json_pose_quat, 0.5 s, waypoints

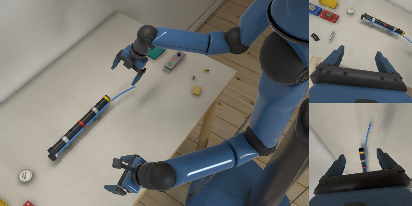R 598 -15 169, 40 17 -90, -91 19 -37, 94. L 430 393 194, 69 -9 -71, -6 -100 7, 94. Base. Camera 153 746 1170, 23 -54 -81, -93 -38 -1
{"right": {"position": [0.598, -0.015, 0.169], "rotation": [0.212, -0.635, 0.740, -0.065], "gripper": 0.094}, "left": {"position": [0.430, 0.393, 0.194], "rotation": [0.042, 0.925, -0.017, 0.376], "gripper": 0.094}, "base": [0.000, 0.000, 0.000]}

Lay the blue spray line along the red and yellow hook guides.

{"done": true}
